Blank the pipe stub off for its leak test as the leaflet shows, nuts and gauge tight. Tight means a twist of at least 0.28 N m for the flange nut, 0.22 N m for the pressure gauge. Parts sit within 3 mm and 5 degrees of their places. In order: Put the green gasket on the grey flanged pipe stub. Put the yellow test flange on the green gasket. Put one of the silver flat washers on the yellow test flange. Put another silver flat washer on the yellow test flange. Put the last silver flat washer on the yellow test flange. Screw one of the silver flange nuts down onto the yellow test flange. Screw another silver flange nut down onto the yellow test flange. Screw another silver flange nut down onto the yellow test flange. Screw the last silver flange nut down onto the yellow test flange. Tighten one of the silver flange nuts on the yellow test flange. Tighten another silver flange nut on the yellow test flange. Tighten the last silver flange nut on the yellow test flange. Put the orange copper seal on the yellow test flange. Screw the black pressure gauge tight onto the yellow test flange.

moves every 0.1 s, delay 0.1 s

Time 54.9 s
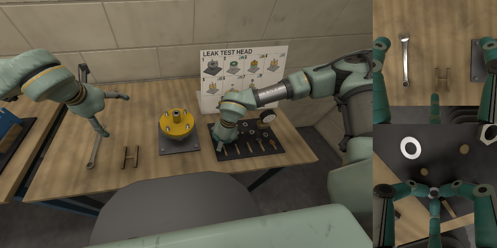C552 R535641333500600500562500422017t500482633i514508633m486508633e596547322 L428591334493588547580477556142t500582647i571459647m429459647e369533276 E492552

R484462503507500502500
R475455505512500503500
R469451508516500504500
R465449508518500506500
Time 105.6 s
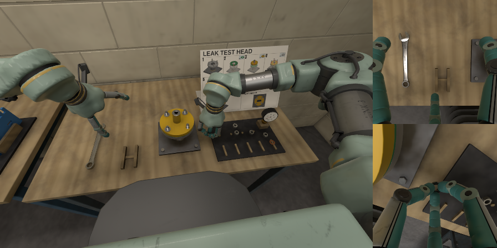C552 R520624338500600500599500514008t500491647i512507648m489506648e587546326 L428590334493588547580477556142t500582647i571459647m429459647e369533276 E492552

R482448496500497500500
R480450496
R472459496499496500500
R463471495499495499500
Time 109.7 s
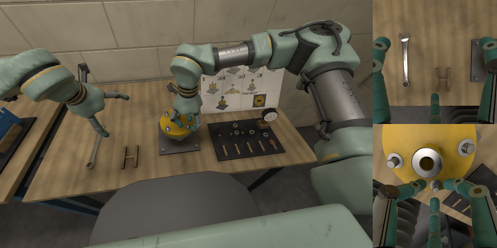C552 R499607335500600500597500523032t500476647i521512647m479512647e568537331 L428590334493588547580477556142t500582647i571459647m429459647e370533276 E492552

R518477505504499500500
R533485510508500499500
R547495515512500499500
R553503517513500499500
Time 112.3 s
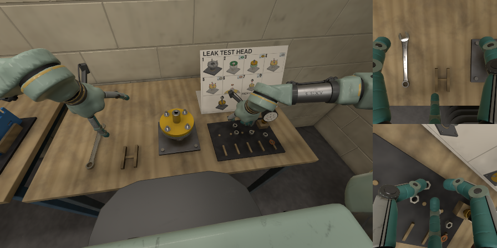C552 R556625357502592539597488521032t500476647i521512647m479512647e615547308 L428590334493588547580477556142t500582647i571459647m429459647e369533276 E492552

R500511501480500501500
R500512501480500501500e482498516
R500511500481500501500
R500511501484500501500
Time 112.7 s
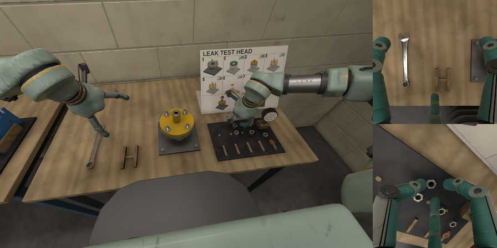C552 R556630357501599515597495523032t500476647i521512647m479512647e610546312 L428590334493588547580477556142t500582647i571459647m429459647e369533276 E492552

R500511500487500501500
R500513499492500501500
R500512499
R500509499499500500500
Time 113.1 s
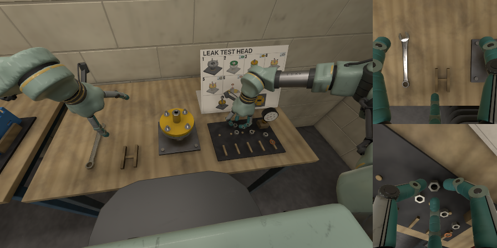C552 R556635357500600500597500523032t500476647i521512647m479512647e606548315 L428590334493588547580477556142t500582647i571459647m429459647e369533276 E492552

hold
hold
hold
Rt500505500i495497500m505497500
hold
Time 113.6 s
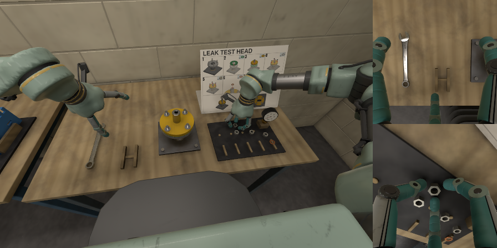C552 R556637357500600500597500523032t500476647i521512647m479512647e606549315 L428590334493588547580477556142t500582647i571459647m429459647e369533276 E492552

Rt500505500i495497500m505497500
Rt500505500i495497500m505497500
Rt500505500i495497500m505497500
Rt500505500i495497500m505497500
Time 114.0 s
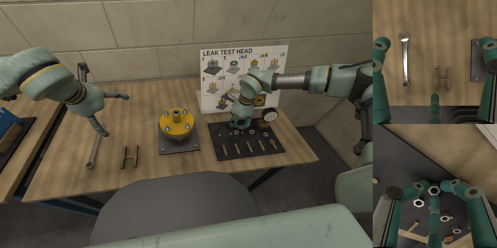C552 R556637357500600500597500523018t500483647i515509647m485508647e606549315 L428590334493588547580477556142t500582647i571459647m429459647e369533276 E492552

Rt500502499i498499499m502499499
Rt500505497i493496496m508496496
Rt500509495i488493493m513493493
Rt500511494i486492491m515492491
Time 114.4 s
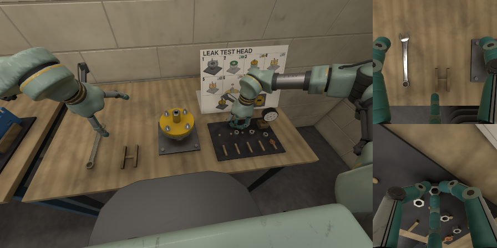C552 R556637357500600500597500523014t500485646i513508647m487508647e606549315 L428590334493588547580477556142t500582647i571459647m429459647e369533276 E492552

Ri486492492
Rt500510495m514492492
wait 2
R500491499
R498483499
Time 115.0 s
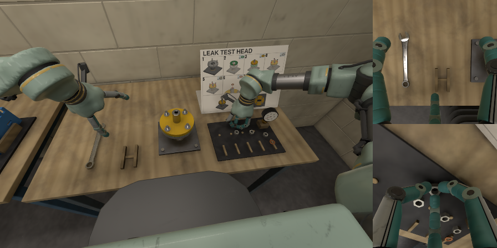C552 R556637357500600500597500523014t500485646i513507646m487507646e606549315 L428590334493588547580477556142t500582647i571459647m429459647e369533276 E492552

R491474498504502500500
R482471497508504500500
R472470496513506501500
R467471496516507502500
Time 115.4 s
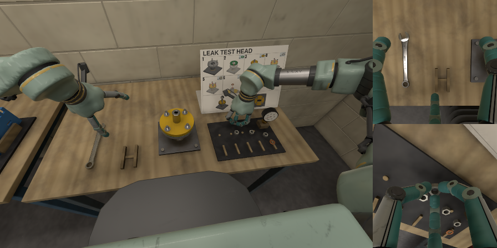C552 R553629357500600504598499521014t500485646i513507646m487507646e606545315 L428590334493588547580477556142t500582647i571459647m429459647e369533276 E492552

R464472496518508504500
R463472496519508506500
R460470496517508507500
R457468496515509509500
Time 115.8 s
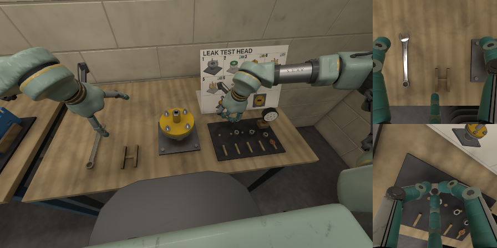C552 R539618356497596528599500510014t500485646i513507646m487507646e604541316 L428590334493588547580477556142t500582647i571459647m429459647e369533276 E492552

R453465497508509509500
R452464497501510509500
R452468498492509506500
R453473499486509504500
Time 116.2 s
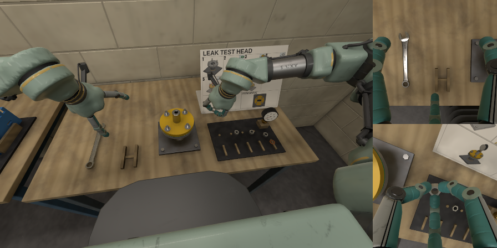C552 R522606355491592537599511499014t500485646i513507646m487507646e594537322 L428590334493588547580477556142t500582647i571459647m429459647e369533276 E492552

R457482499482509501500
R461488499481508498500
R465494499482508496500
R468497499484507496500
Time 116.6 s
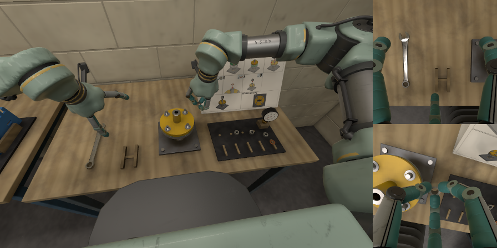C552 R507600355494598517599509486014t500485646i513507646m487507646e576533328 L428590334493588547580477556142t500582647i571459647m429459647e369533276 E492552

R472498499487506496500
R477499499490505497500
R486499498
hold
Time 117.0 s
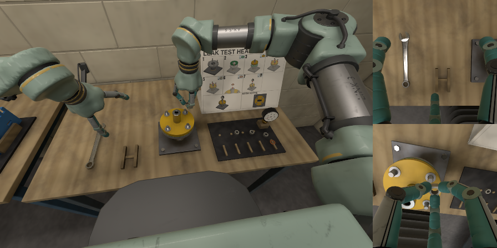C552 R497600354499600501597501477014t500485646i513507646m487507646e563533331 L428590334493588547580477556142t500582647i571459647m429459647e370533276 E492552

hold
R502498499500500500500
hold
Rm513491492
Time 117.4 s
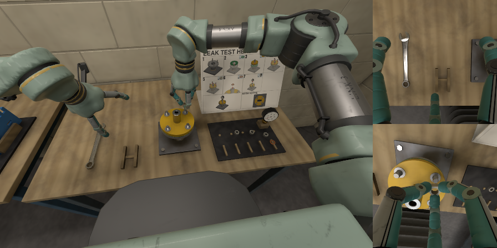C552 R496600354500600500597500477014t500485646i513507646m487507646e562533331 L428590334493588547580477556142t500582647i571459647m429459647e369533276 E492552

R500500500
R501502500
R501504500
R502505499
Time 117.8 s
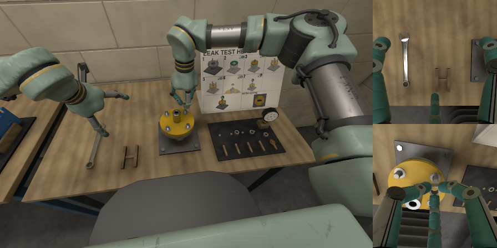C552 R496600354500600500597500477014t500485646i513507646m487507646e562534331 L428590334493588547580477556142t500582647i571459647m429459647e370533276 E492552

R501505499
R501505499
R501505500
R501506499
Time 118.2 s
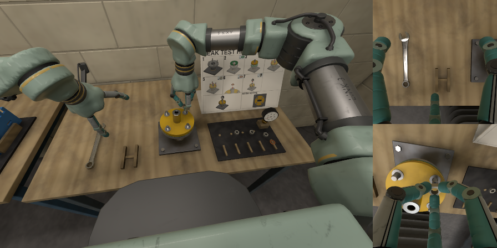C552 R496603354500600500597500477014t500485646i513507646m487507646e562535332 L428590334493588547580477556142t500582647i571459647m429459647e370533276 E492552

R501506499
R501506499
R501505499
R501505499
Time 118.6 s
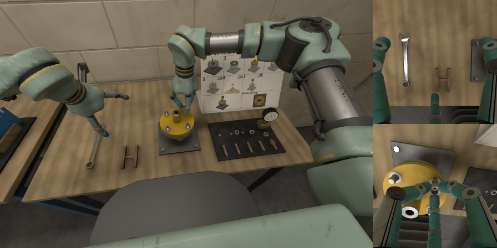C552 R496605354500600500597500477014t500485646i513507646m487507646e562537332 L428590334493588547580477556142t500582647i571459647m429459647e370533276 E492552

R501505499
R501506499
R501506499
R501506499
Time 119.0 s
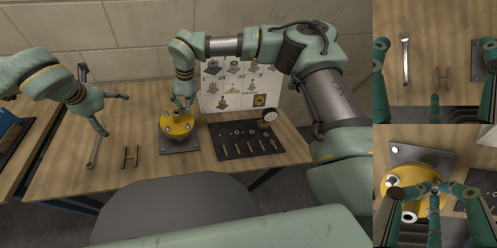C552 R496608355500600500597500477014t500485646i513507646m487507646e562538332 L428590334493588547580477556142t500582647i571459647m429459647e370533276 E492552

hold
R501499499
hold
hold
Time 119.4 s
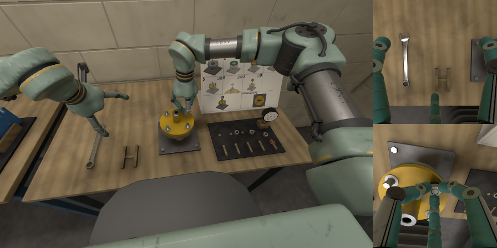C552 R496608355500600500597500477014t500485646i512508646m487507646e562539332 L428590334493588547580477556142t500582647i571459647m429459647e369533276 E492552

hold
hold
hold
R501499499500508500500
R501499499500515500500i488491493m514492492
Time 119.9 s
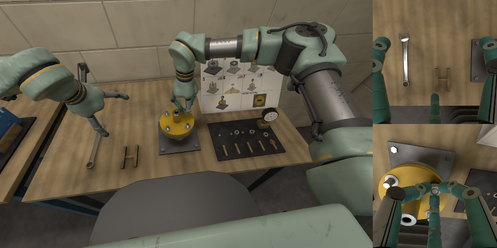C552 R496608354500600500597500477014t500485646i512508646m487507646e562539332 L428590334493588547580477556142t500582647i571459647m429459647e370533276 E492552

R501499499500520500500
R501499499500520500500
R501499499500514500500
hold
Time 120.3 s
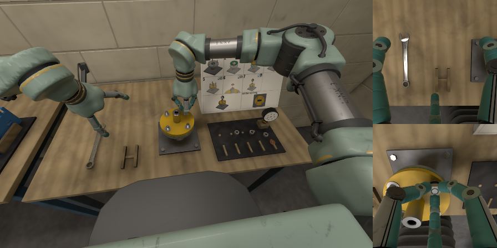C552 R496608354500600500589500455014t500485646i513507646m487507646e562540332 L428590334493588547580477556142t500582647i571459647m429459647e370533276 E492552

hold
hold
R501499500500499500500t500505498i493496497m507496497
R501500500500497500500t500501500i499500500m501500500
R501500499501492500500t500499500i501501500m499501500
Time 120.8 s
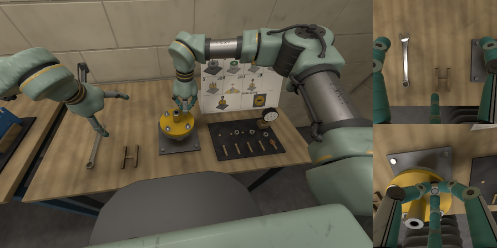C552 R496608354500600500588500452014t500485646i513507647m487508647e562539332 L428590334493588547580477556142t500582647i571459647m429459647e370533276 E492552

R500501499501488500500t500497500i503501500m498501500
R496501499500484500500t500496499i503501499m497502499
R491500500500482500500t500495500i504502500m496502500
R486499501500480500500m496502500
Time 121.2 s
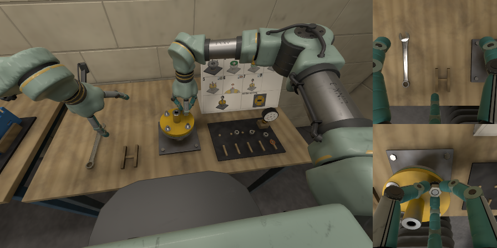C552 R495609355500600500594500467022t500481646i517509646m484510646e561539332 L428590334493588547580477556142t500582647i571459647m429459647e369533276 E492552

R486499499500480500500i502501500m498501500
R496499493500486500500
R510499487500493500500
R521499483
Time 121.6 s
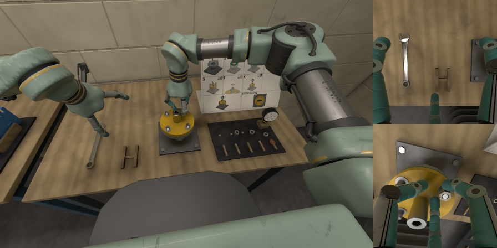C552 R492609354501600500599499488028t500478646i520510647m481511646e559538332 L428590334493588547580477556142t500582647i571459647m429459647e370533275 E492552

R524499485
R520499496i494502499
R513499511i492501498
R506499523i497501499
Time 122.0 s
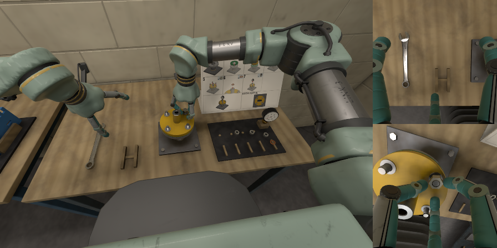C552 R498609350500600500599500488029t500478646i522511647m481511646e565538331 L428590334493588547580477556142t500582647i571459647m429459647e369533275 E492552

R502499527i499501500
R494500518
R485500504t500505498
R477499491t500501500
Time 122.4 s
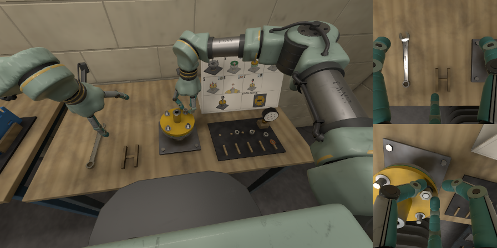C552 R498609358501600500599499488028t500478647i519511646m481511646e561538332 L428590334493588547580477556142t500582647i571459647m429459647e370533276 E492552

R477498486
R488498482m498492500
R503498482m501490499
R518499482
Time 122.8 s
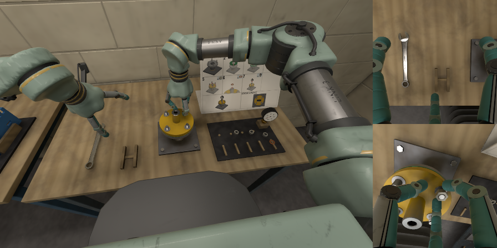C552 R492609354501600500599499488029t500478647i519511647m480512647e559538333 L428590334493588547580477556142t500582647i571459647m429459647e370533276 E492552

R524500485m501499500
R522500496i494501499m500501500
R515499510i492501498
R506498523i497500499
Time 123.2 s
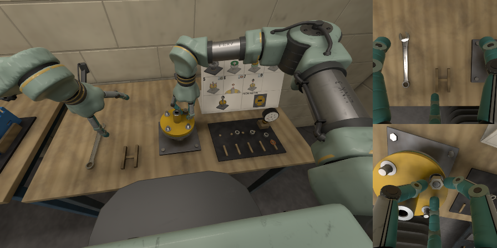C552 R498609350500600500599500488029t500478647i521511647m481510647e565538331 L428590334493588547580477556142t500582647i571459647m429459647e370533275 E492552

R502499527i499501500
R494500518t500506498
R485500503t500505498
R477499491t500501499
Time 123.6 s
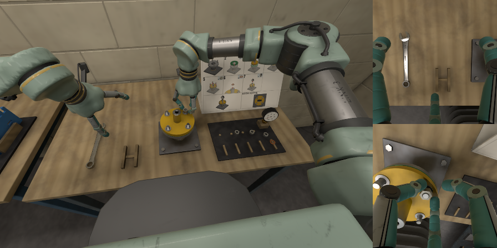C552 R499609358501600500599499488028t500477647i519511646m481511647e563538332 L428590334493588547580477556142t500582647i571459647m429459647e370533276 E492552

R477498486
R488498483m500494499
R504499482m503492498
R518499482m501496499
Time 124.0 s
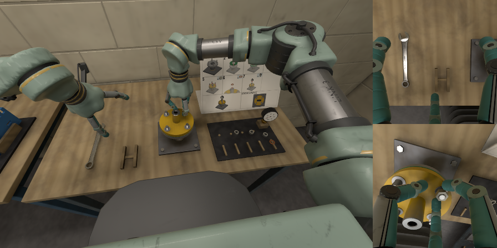C552 R492609354501600500599499488028t500478646i519511647m481513647e559538333 L428590334493588547580477556142t500582647i571459647m429459647e370533276 E492552

R524499484t500500501m500498500
R521499496i495502499m499500500
R514499510i492501498
R506499523i496501499
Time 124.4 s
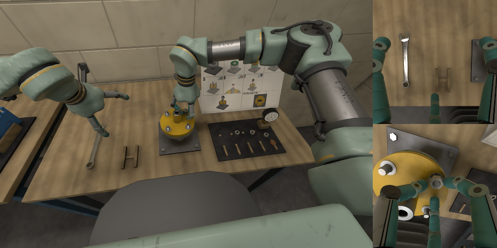C552 R498609351500600500599500488028t500478647i521510647m481510646e565538331 L428590334493588547580477556142t500582647i571459647m429459647e369533275 E492552

R502499527i499501500
R494500519t500505498
R485500504t500505497
R478499491t500501499
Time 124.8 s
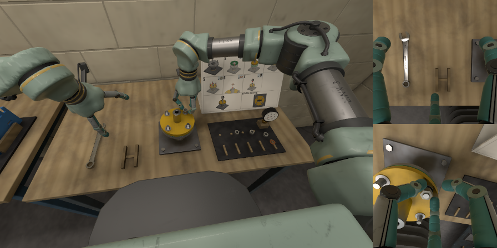C552 R498609358501600500599499488028t500478647i519511646m481512646e561538332 L428590334493588547580477556142t500582647i571459647m429459647e370533276 E492552

R477498485m500497500
R488499482t500499501m501494500
R504499482m503492499
R519499482m501496499
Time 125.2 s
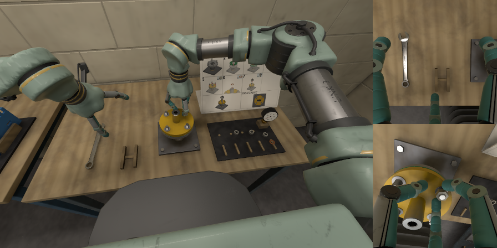C552 R492609354501600500599499488028t500478646i519511647m481513647e558538333 L428590334493588547580477556142t500582647i571459647m429459647e370533276 E492552

R524499485m499498500
R521500496i493505499m499500500
R514499511i492501498
R506498523i496500499
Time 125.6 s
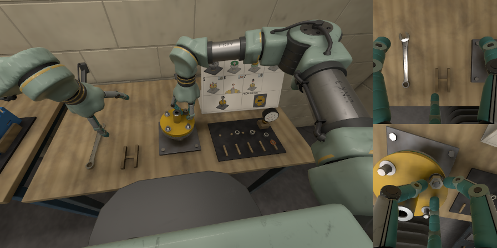C552 R499610351500600500599500488029t500478647i520511647m481510646e565538331 L428590334493588547580477556142t500582647i571459647m429459647e369533275 E492552

R502499527i499500500
R494500518t500506498
R485500504t500505498i501500500
R477499491t500501499i501500500
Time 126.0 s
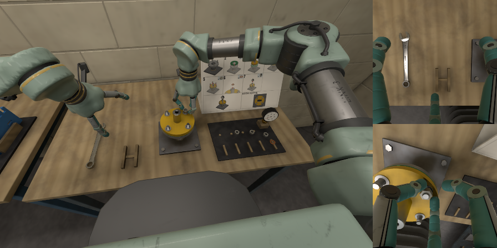C552 R498610358501600500599499488028t500478647i518511646m481511647e561538332 L428590334493588547580477556142t500582647i571459647m429459647e370533276 E492552

R477498485
R488499482t500499501m500494500
R504499482m503492499
R518499482m501496499
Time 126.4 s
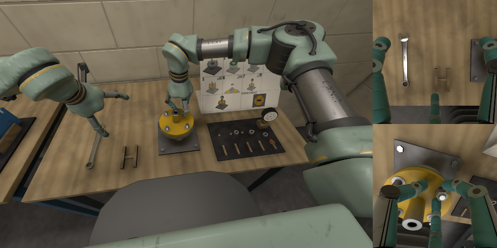C552 R492610354501600500599499488029t500478647i520511646m481513647e558538333 L428590334493588547580477556142t500582647i571459647m429459647e370533276 E492552

R524499483m500498500
R519499487i495502500
R510499491i491501499
R502498497i496501500m500501500
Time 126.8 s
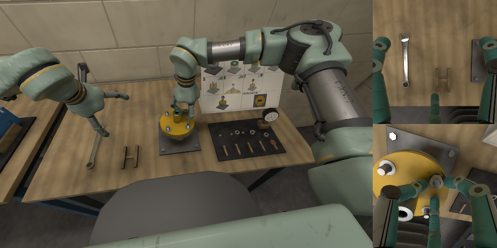C552 R498610349500600500599500488029t500478647i521510647m481510647e565537331 L428590334493588547580477556142t500582647i571459647m429459647e369533275 E492552

Ri498501500
hold
Ri501500500
hold
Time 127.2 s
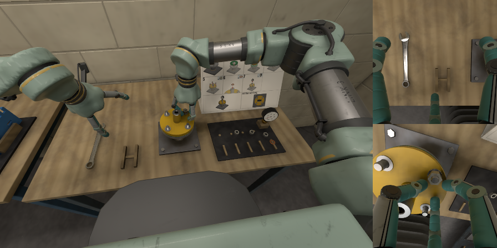C552 R498610349501600500599499488028t500478647i518511647m481511647e565537332 L428590334493588547580477556142t500582647i571459647m429459647e370533276 E492552

hold
R502499498
R502499499
hold
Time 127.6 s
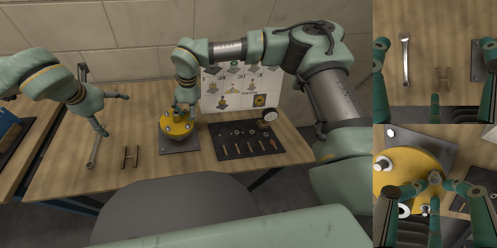C552 R498610349501600500599499488028t500478647i519511647m481511647e565537332 L428590334493588547580477556142t500582647i571459647m429459647e369533276 E492552

hold
hold
R503498508
R505498518500500501500
R505498525
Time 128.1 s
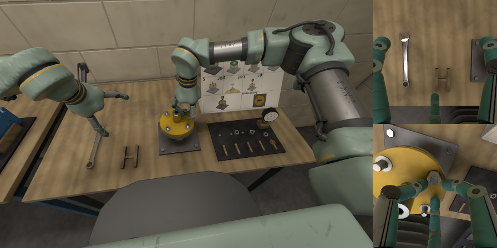C552 R499610351500600500599500488028t500478647i519511647m481511647e565537332 L428590334493588547580477556142t500582647i571459647m429459647e370533276 E492552

R503499527
R495500517t500505498
R484500503t500505498
R476499491t500501499
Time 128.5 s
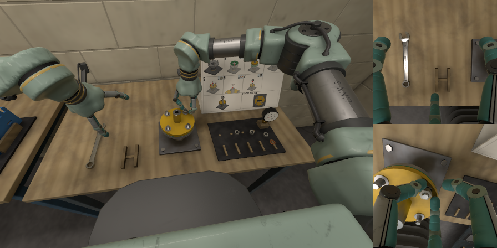C552 R498610358500600499599500488028t500478647i519511647m481511647e562538332 L428590334493588547580477556142t500582647i571459647m429459647e370533276 E492552

R477498485m499498500
R489498482m498491499e495504501
R504498482m501490498e509505500
R519499482m501497499
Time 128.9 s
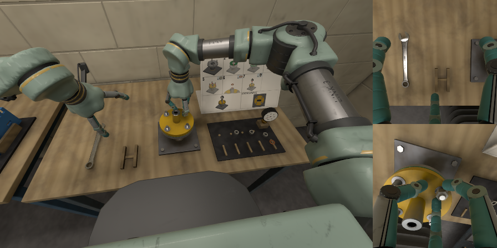C552 R491610354500600500599500488030t500478646i519511647m480513647e557538333 L428590334493588547580477556142t500582647i571459647m429459647e369533276 E492552

R524500484i497501499m501500500
R522500496i494501498
R514499511i492501498
R506498523i497501499
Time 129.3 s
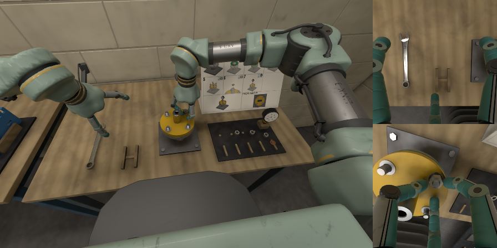C552 R499610351499600500599501488028t500478646i520510646m481510646e566539332 L428590334493588547580477556142t500582647i571459647m429459647e369533275 E492552

R502499527t500502500i499501500
R494500518
R485500504t500505499
R477499491t500501499
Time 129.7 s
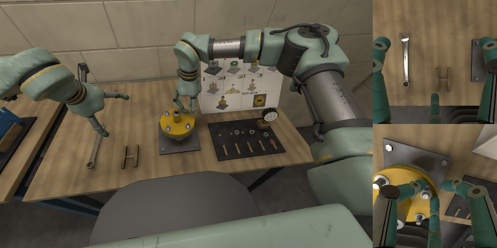C552 R498610358500600499599500488028t500478647i519511646m481511646e562539332 L428590334493588547580477556142t500582647i571459647m429459647e370533276 E492552

R477498486
R488498482t500499500m500494500
R504498482m502493499
R519499482m501496499
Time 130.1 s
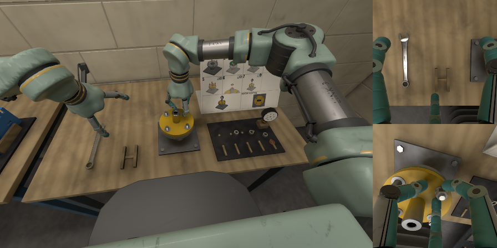C552 R491610355500600500599500488029t500478646i519511646m480513647e557539333 L428590334493588547580477556142t500582647i571459647m429459647e369533276 E492552

R524499485m500498499
R522500496
R514499510i492501499m500501500
R506499523i496501499
